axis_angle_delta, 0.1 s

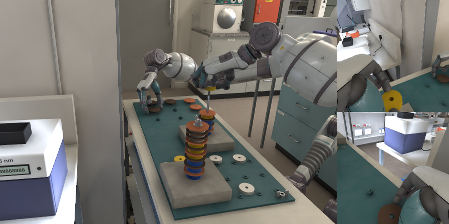R 649 -590 29, -5 42 -91, 99 13 0, 43, tips 21 14 153, 21 102 155, 8 55 93. L 665 -254 214, -19 -38 -90, -84 53 -5, 21, tips 25 -29 133, 25 -86 135, 8 -55 84. Camera 1363 349 506, -60 -70 -39, -77 64 3

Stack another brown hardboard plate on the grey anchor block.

right position: 0.0 0.0 0.0; gripper: 4.3; thumb: 0.0 0.0 0.0; index: 0.0 0.0 0.0; middle: 0.0 0.0 0.0
left position: 0.0 0.0 0.0; gripper: 1.9; thumb: -0.1 0.0 0.0; index: 0.1 0.4 -0.1; middle: 0.0 0.0 0.1
